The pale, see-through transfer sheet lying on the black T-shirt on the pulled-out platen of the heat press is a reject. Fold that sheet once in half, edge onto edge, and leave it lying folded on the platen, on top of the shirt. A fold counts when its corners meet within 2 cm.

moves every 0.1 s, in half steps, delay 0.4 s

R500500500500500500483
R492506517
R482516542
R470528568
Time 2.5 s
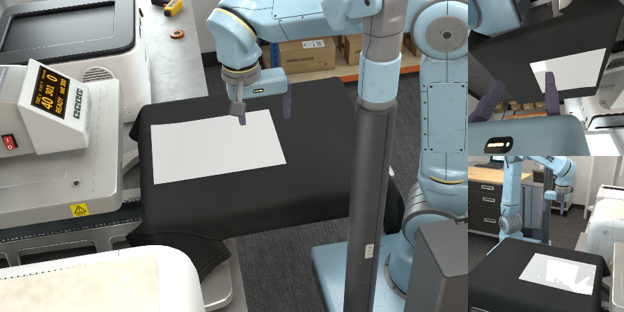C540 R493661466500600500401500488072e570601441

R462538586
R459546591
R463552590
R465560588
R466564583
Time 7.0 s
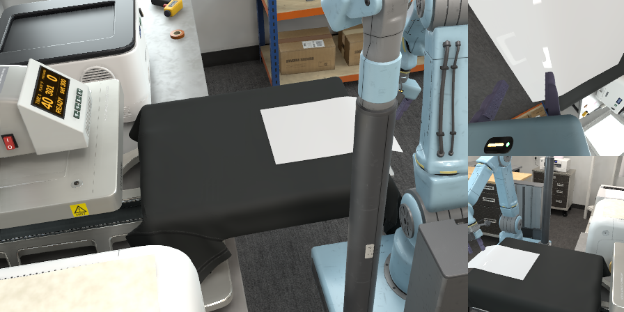C540 R565703522455589494412455489066e578604462

R481510497496500532500
R487506497497500519500
hold
hold
hold
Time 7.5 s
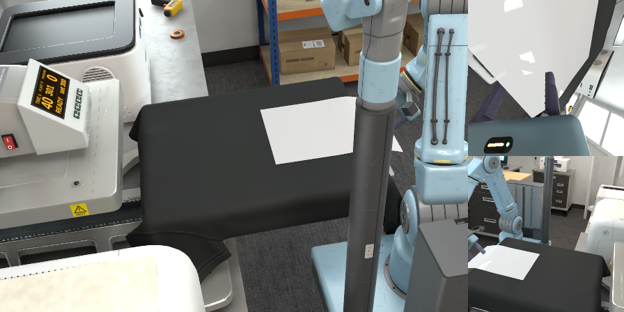C540 R562707522422562491438422492066e583610479

hold
R500500498500498500482
R499498496500496500464
hold
R500496498500498500460
R500494500500500500467
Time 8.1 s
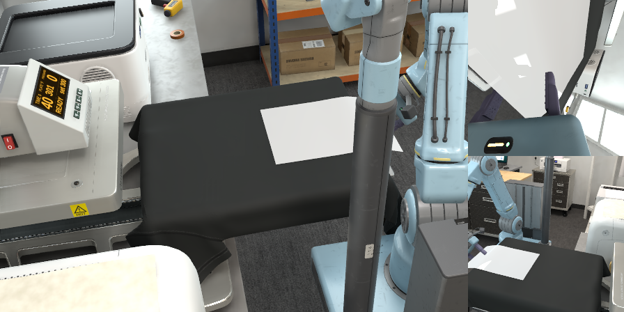C540 R561707522419558490443418493066e585611483

R500494500500500500469
R500496500
R500496500
hold
R500496500501500498500
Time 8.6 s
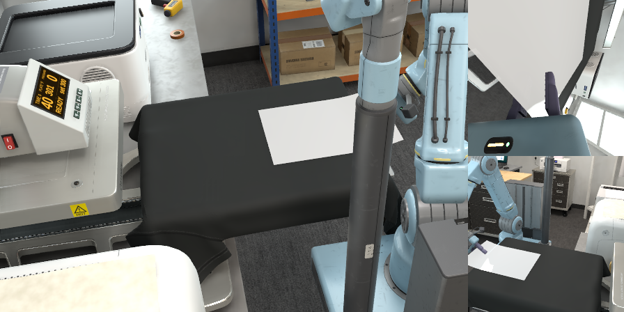C540 R561706521419558488443418492016e585611482

R498484500504500483500
R496470499506500467500
R491462496506500459500
R489460497506500459500
R485458498505500455500
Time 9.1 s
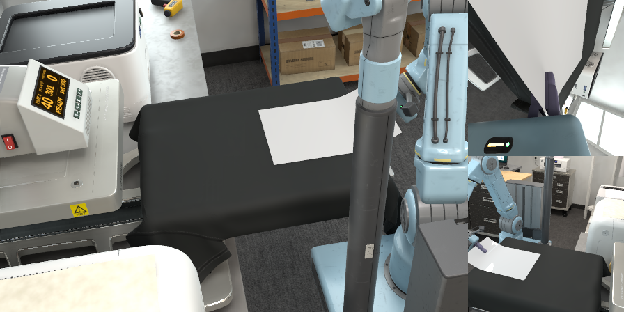C540 R561705521419558488443419492002e584610481

R480458495505500455500
R476460496507500455500
R474462494507500455500
R470464495506502453500
R470470495506502453500
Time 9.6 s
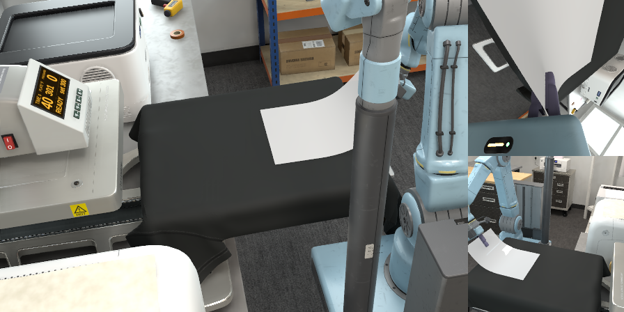C540 R558696521445583492418445488002e578603460

R470474495506500453500
R470480497505500455500
R472486497507502455500
R474492496507502455500
R478496495507500455500
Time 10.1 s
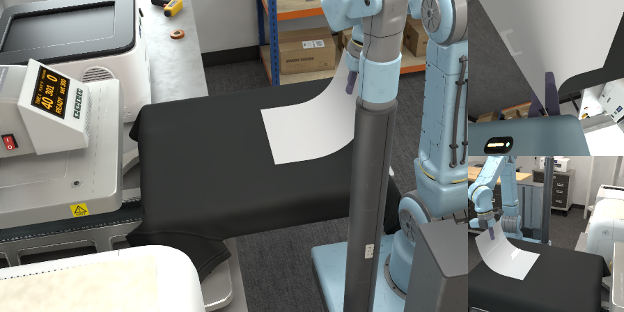C540 R550685519489599499402489486002e576601448

R479502497506500453500
R481506497506500453500
R483510498506500453500
R487512499506500453500
R489514499506500453500
